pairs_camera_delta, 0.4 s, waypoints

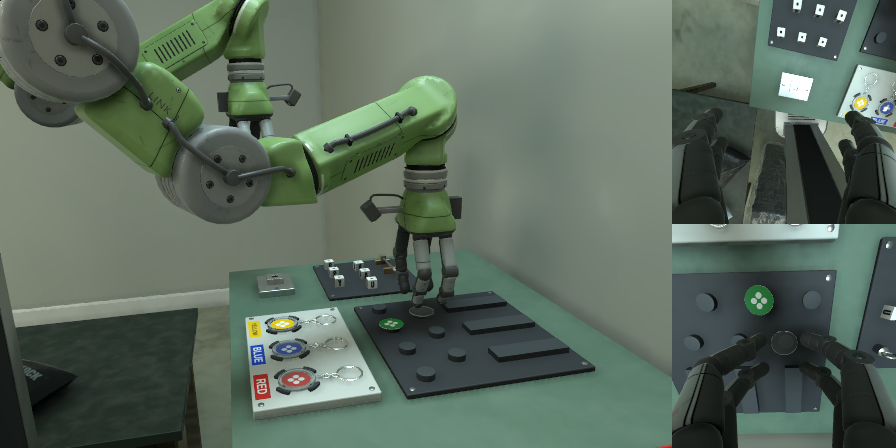R 127 95 747, 2 97 25, -21 -24 95, 35, tips 19 -25 147, 18 26 147, -18 25 146, -18 -25 147. L -141 -87 875, 3 97 25, 37 22 -90, 126, tips 18 74 147, 18 -74 147, -18 -74 147, -18 74 147. Base. Camera 319, -3 -97 -25

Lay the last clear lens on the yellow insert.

R: position x=-1 y=+5 z=+1 rotation rx=+0.1 ry=+0.0 rz=-0.3 grip=-10 thumb thumb_x=+0 thumb_y=+6 thumb_z=+0 index index_x=+0 index_y=-6 index_z=+0 middle middle_x=+0 middle_y=-5 middle_z=+0 ring ring_x=+0 ring_y=+6 ring_z=+0 | L: position x=+0 y=+0 z=+0 | base forward=+0 left=+0 turn_left=+0.0
